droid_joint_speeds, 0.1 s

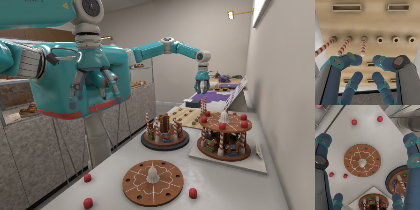R joints 78 71 -51 129 107 -100 -13, 334 -246 1137, 0 -1 -100, 0 100 -1, 126, tips 0 -73 123, 72 0 123, 0 72 123, -72 0 123. L joints 92 80 -103 90 -73 71 -28, 472 451 1027, -1 -1 -100, 64 -77 0, 26, tips 0 20 123, 20 0 123, 0 -20 123, -20 0 123. Torso joints 516. Base. Camera 671 -536 1224, -45 85 -27, 89 45 -5

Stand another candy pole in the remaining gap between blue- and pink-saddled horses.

[0.00, 0.00, 0.00, 0.01, 0.00, 0.00, 0.01, 0.00, 0.000, 0.000, 0.000, 0.000, 0.000, 0.000, 0.000, 0.000, 0.000, 0.000, 0.000, 0.000, -0.01, 0.02, 0.00, 0.01, 0.00, -0.01, -0.01, 0.79, 0.000, 0.000, 0.000, 0.000, 0.000, 0.000, 0.000, 0.000, 0.000, 0.000, 0.000, 0.000, 0.000, 0.000, 0.000, 0.00]
